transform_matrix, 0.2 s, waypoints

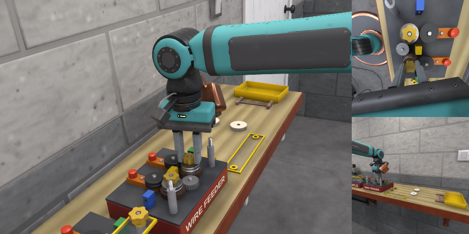R 442 -30 976, 0 0 -100, 99 12 0, 26. Camera 177 509 1350, 43 -80 -42, -90 -43 -9
matrix: -0.117 0.993 0.003 0.442 0.993 0.117 0.002 -0.030 0.001 0.003 -1.000 0.976; gripper: 0.026

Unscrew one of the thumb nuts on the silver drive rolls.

matrix: -0.652 0.758 0.001 0.443 0.758 0.652 -0.005 -0.030 -0.005 -0.003 -1.000 0.976; gripper: 0.000
